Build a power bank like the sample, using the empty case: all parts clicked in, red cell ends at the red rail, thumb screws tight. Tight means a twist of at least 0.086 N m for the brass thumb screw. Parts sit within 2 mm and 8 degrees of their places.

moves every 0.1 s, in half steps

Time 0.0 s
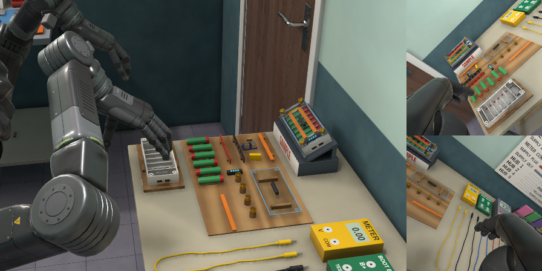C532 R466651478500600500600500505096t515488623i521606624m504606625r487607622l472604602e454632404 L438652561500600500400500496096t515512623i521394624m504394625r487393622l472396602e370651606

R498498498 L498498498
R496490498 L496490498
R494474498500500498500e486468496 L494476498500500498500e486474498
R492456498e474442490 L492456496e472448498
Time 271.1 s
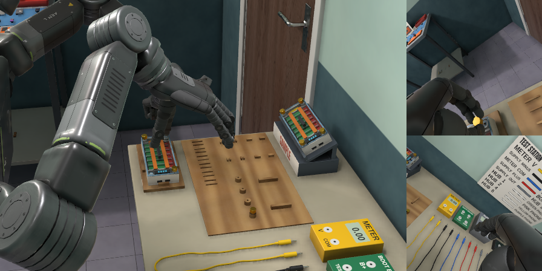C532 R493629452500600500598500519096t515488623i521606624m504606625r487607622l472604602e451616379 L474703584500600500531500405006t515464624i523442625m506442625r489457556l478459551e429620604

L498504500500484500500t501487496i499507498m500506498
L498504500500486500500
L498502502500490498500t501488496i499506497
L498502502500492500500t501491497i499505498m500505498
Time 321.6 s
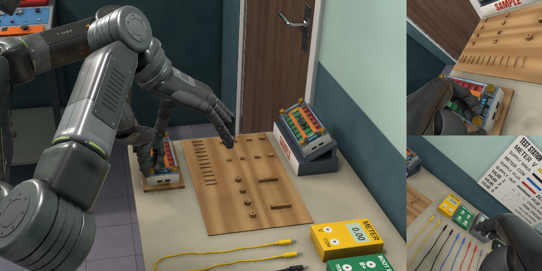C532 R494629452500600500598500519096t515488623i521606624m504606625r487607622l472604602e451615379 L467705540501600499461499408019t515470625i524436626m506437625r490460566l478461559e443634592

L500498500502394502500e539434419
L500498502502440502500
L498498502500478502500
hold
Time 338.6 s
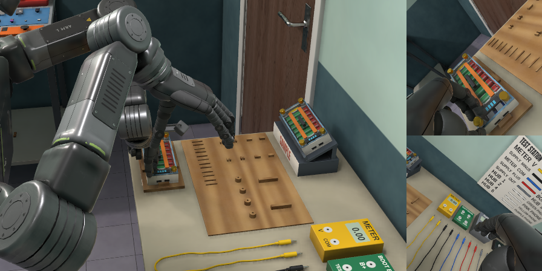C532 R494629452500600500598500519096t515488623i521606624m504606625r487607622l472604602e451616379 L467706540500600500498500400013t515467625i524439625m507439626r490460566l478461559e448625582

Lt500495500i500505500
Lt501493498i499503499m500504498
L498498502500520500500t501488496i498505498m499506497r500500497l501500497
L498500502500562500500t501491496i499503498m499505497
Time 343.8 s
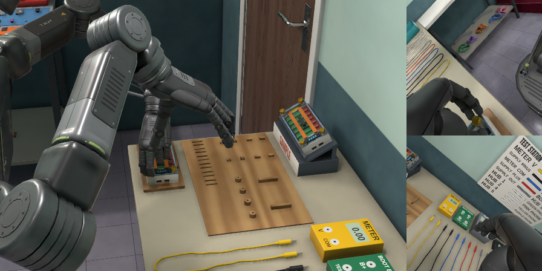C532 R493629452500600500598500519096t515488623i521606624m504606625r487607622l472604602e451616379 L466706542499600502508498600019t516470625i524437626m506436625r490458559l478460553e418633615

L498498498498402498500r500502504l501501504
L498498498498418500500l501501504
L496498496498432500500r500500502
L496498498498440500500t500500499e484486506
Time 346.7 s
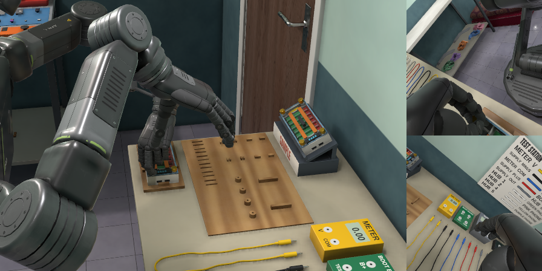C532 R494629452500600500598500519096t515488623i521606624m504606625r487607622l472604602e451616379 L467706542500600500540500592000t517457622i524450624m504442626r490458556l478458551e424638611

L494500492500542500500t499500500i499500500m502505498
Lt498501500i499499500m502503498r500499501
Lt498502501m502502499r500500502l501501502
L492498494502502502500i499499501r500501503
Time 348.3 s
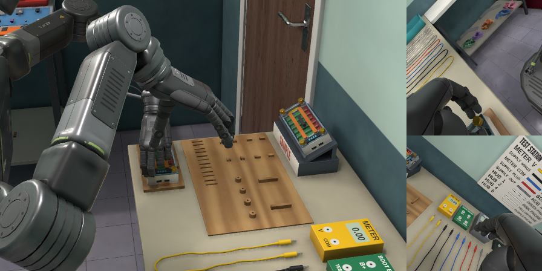C532 R493629452500600500598500519096t515488623i521606624m504606625r487607622l472604602e451616379 L467706541500600501501499600023t515471624i523433625m507434625r490460566l479461560e415636617

L498496498498444498500
L498498496498480500500
L498500498
hold
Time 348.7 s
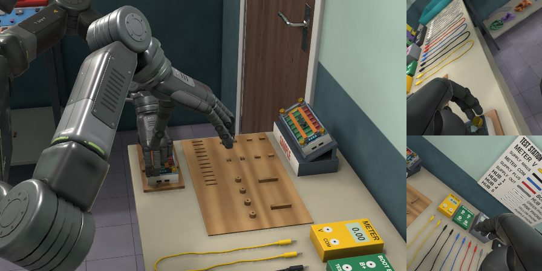C532 R493629452500600500598500519096t515488623i521606624m504606625r487607622l472604602e451616379 L466706541500600500468500595019t515470624i524436625m507436625r490460566l479461560e411632618

Li500501500m500501500
Lt500497500i500505500m500505500
hold
Lt500496500i500505500m500505500
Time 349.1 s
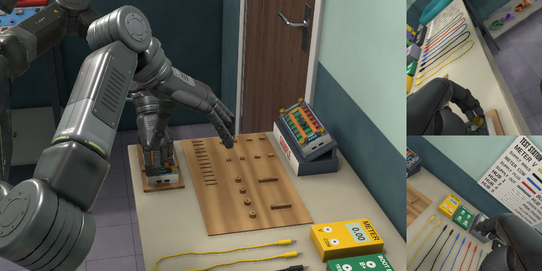C532 R494629452500600500598500519096t515488623i521606624m504606625r487607622l472604602e451615379 L466706541500600500468500595013t515468624i524440626m507439625r490460566l479461560e411632618

Lt500497500i500501500m499500500
Lt500497501
Lt501494498i499505498m500504498
Lt502482493i498512496m500511496r500500497l500500498
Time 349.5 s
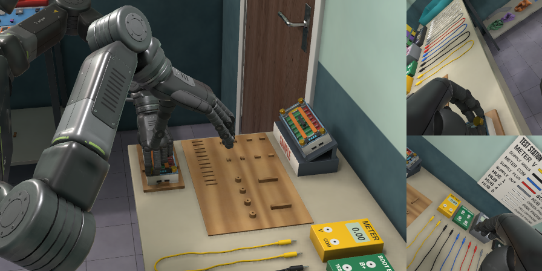C532 R494629452500600500598500519096t515488623i521606624m504606625r487607622l472604602e451615379 L466706541500600500468500595009t515465624i524441626m506440625r490460566l479461560e411632618

L498498500500502500500t503477489i497514494m499513494l501500497
L498498500500528500500t503479491i497513495r500500497
L498498500500560498500m499511495r500500497l501500497e530514486
L500498500500584498500t503479491i498513495r500500497
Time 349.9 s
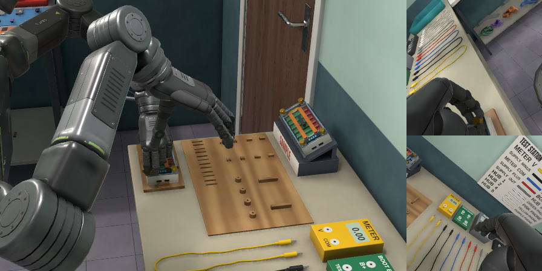C532 R493629452500600500598500519096t515488623i521606624m504606625r487607622l472604602e451616379 L467706541500600500485500599005t516463623i523442625m505443624r490460562l479461556e414634617

L500498500500590500500t501479491r500500497l500500498
L500498500500592500500t499480492m501508497r500499497l500500498
L500496500500590500500t497482492m501507497l500499498e567508455
L498496500502566500500t495480492i497514495r500499498l500499498
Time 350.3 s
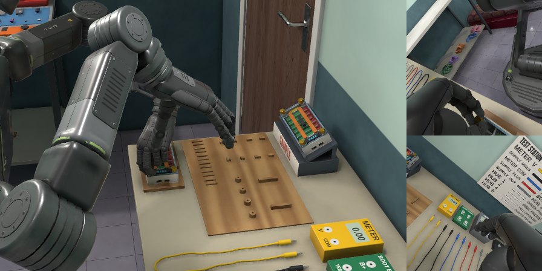C532 R494629452500600500598500519096t515488623i521606624m504606625r487607622l472604602e451616379 L467706541501600499544500590003t521462623i525441625m506447624r490460559l479461553e425638610

Lr500499498
Lt492481492l500499499
Lt491484493i497512496m500503498r500499499l500499499
L496498502500500500500t490487495i497510497m500501499l500499499
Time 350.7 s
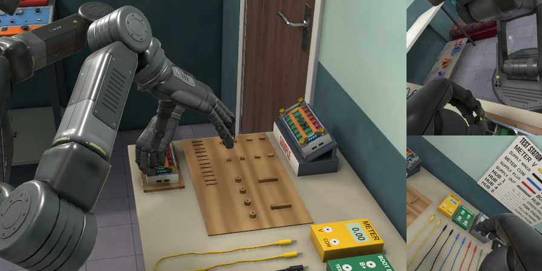C532 R494629452500600500598500519096t515488623i521606624m504606625r487607622l472604602e451616379 L467706541500600500556500583002t521461623i525442626m506446624r490458557l478459552e428637608

Lt489490496i497509497r499499499l500499499
Lt489492496i497508497m501501499r499499499
Lt494495498i499505498r500499500
Lt500499500i500501500m500501500r501500500
Lt504499500i501500500m500499500
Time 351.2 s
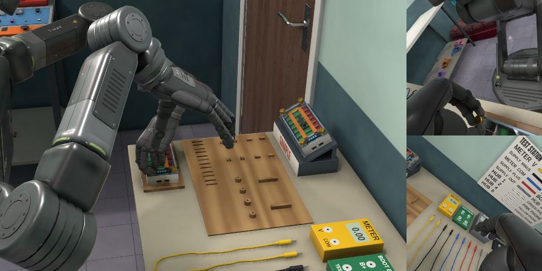C532 R494629452500600500598500519096t515488623i521606624m504606625r487607622l472604602e451616379 L467706541500600500557500582005t517463624i525440626m506446624r490457556l478458551e428637608

Lt504500500i500499500m500498500
Lt502501500i500499500m500497500l500501501
L494498502t502502499i499498499m500496500
Lt499507500i500493499m500490501r500502502l500501501
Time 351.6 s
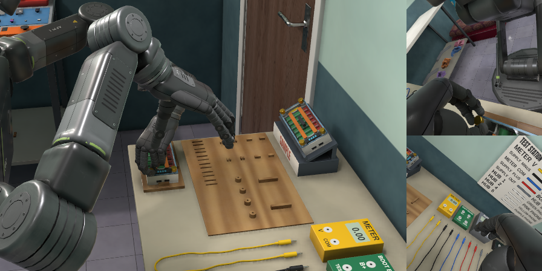C532 R494629452500600500598500519096t515488623i521606624m504606625r487607622l472604602e451616379 L467706541500600500557500582008t520465624i525439626m506444624r491458556l478459551e428637608

L496498502t497510500i499491499m500485501r499501504l500501503
Lt496508501m501487501l501501503
Lt496505500i499497500m501495500r500501506l501501506
Lt497502500i499500500r500501505
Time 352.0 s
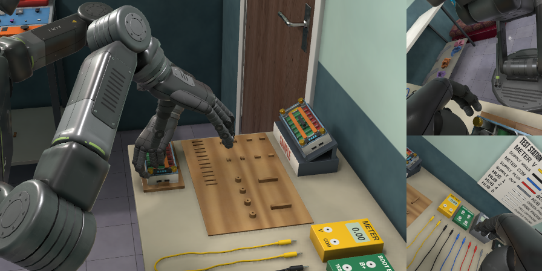C532 R493629452500600500598500519096t515488623i521606624m504606625r487607622l472604602e451616379 L467706541500600500556500583030t517474624i524430625m506429625r490459561l478461556e428637608

Lm500502500r500500504l500500504
L498490500r500500502
L498470500
L498448502500490500500r500500501
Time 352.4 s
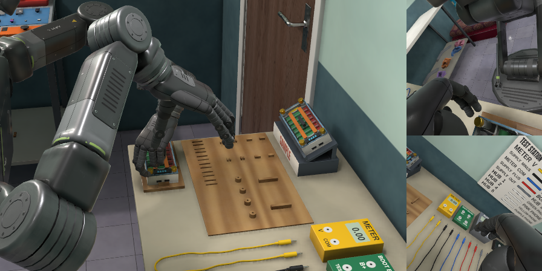C532 R494629452500600500598500519096t515488623i521606624m504606625r487607622l472604602e451616379 L467704541500600500556500583030t515475624i524431625m506431625r490460565l478461559e428637608

L498428504500466500500
L496424506500442500500e448464533
L496440508500426500500e433464539
L494460508500418500500e429470537
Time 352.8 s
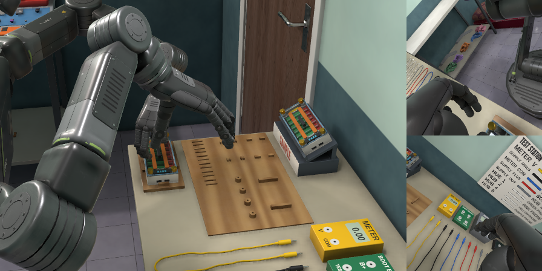C532 R494629452500600500598500519096t515488623i521606624m504606625r487607622l472604602e451616379 L467692542500600501533499594030t515475624i524431625m506431625r490460566l478461560e419630614

L496472508498414500500e427478535
L496474508498414498500e430482529
L496474508500414498500e434476523
L496472508500414500500e444472515
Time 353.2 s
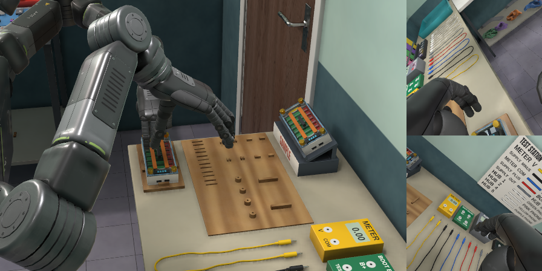C532 R494629452500600500598500519096t515488623i521606624m504606625r487607622l472604602e451616379 L466686544501600501470499595030t515475624i524431625m506431625r490460566l478461560e406626619

L496476508498414500500e452470509
L496474508498414500500
L496474506500416500500
L498476506500420500500
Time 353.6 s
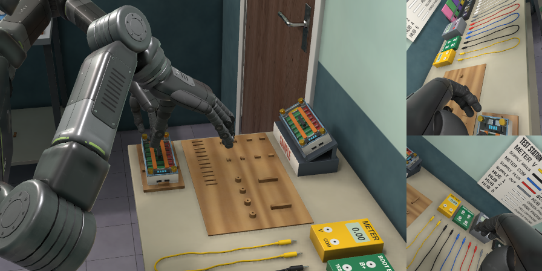C532 R493629452500600500598500519096t515488623i521606624m504606625r487607622l472604602e451616379 L466681546500600500423500564030t515475624i524431625m506431625r490460566l478461560e398620621

L498480506500432500500
L498484504500450498500
L500490502500472498500
hold
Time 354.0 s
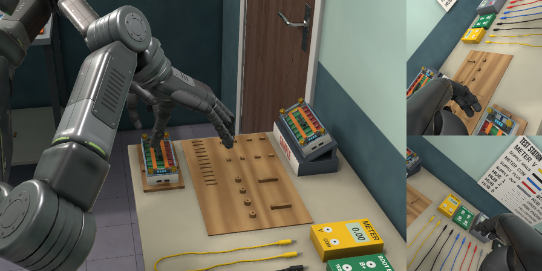C532 R493629452500600500598500519096t515488623i521606624m504606625r487607622l472604602e451616379 L466679547501600500406501535030t515475624i524431625m506431625r490460566l478461560e398617620

hold
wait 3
L498498498
hold
L498500498
